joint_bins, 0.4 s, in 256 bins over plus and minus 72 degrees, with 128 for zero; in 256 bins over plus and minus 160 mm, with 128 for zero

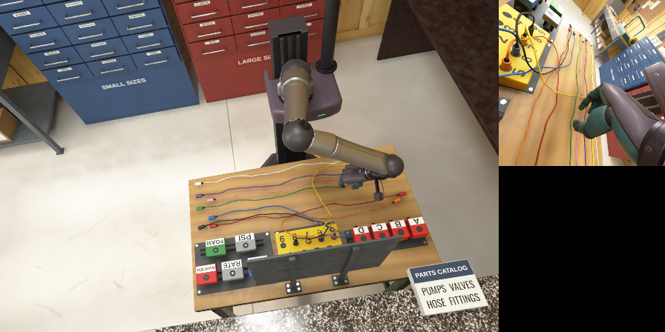R joints 9 76 62 93 113 -100 3, 423 143 138, -11 2 -99, -33 -94 1, 12, tips 15 28 124, 16 65 125, 6 43 74, -10 40 66, -21 39 60. Torso joints 855. Base. Camera 1012 -174 1408, -51 -4 -86, 12 99 -12

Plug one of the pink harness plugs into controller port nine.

133 140 136 121 153 143 155 32 128 128 128 128 128 128 128 128 128 128 128 128 128 128 128 128 128 128 128
